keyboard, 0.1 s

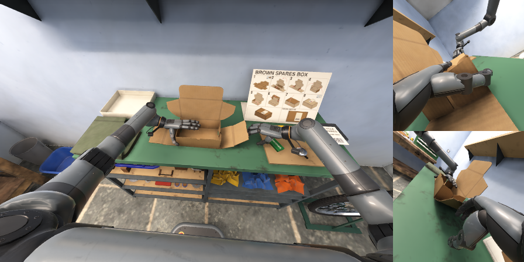R 299 553 409, -33 92 18, -80 -38 47, 52, tips 17 12 124, 27 81 125, 6 81 125, -16 81 121. L -65 600 470, 54 84 -12, -84 54 -2, 96, tips 99 -30 87, 34 -146 93, 6 -153 101, -22 -144 97. Base. Head 4 50. Camera 608, 0 77 64, 100 0 0

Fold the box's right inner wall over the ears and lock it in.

R> a9 r6 w2 q1 j1 x1
